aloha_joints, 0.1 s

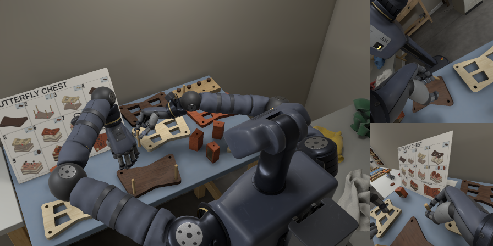R joints 69 30 -71 93 72 -39 66, 591 59 117, -18 76 -62, 98 20 -3, 0, tips 15 35 125, 16 55 126, 7 44 67, -10 41 59, -21 40 54. L joints 100 32 -96 80 121 -111 -129, 502 185 141, 12 0 -99, 99 0 12, 31, tips 15 -24 124, 21 -70 125, 4 -70 125, -12 -71 122, -27 -72 109. Torso joints 673. Base. Camera -297 500 1147, 57 -42 -71, -58 -81 1
[1.742, 0.560, -1.675, 1.389, 2.117, -1.932, -2.244, 0.32, 0.015, -0.024, 0.124, 0.021, -0.070, 0.125, 0.004, -0.070, 0.125, -0.012, -0.071, 0.122, -0.027, -0.072, 0.109, 1.198, 0.520, -1.240, 1.619, 1.253, -0.686, 1.152, 0.00, 0.015, 0.035, 0.125, 0.016, 0.055, 0.126, 0.007, 0.044, 0.067, -0.010, 0.041, 0.059, -0.021, 0.040, 0.054, 0.673, 0.000, 0.000, 0.000]

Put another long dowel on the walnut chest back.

[1.742, 0.560, -1.675, 1.389, 2.117, -1.931, -2.244, 0.32, 0.015, -0.024, 0.124, 0.021, -0.070, 0.125, 0.004, -0.070, 0.125, -0.012, -0.071, 0.122, -0.027, -0.072, 0.109, 1.203, 0.424, -1.281, 1.627, 1.131, -0.688, 1.279, 0.00, 0.016, 0.042, 0.123, 0.017, 0.047, 0.124, 0.007, 0.044, 0.067, -0.010, 0.041, 0.060, -0.021, 0.040, 0.054, 0.673, 0.000, 0.000, -0.001]
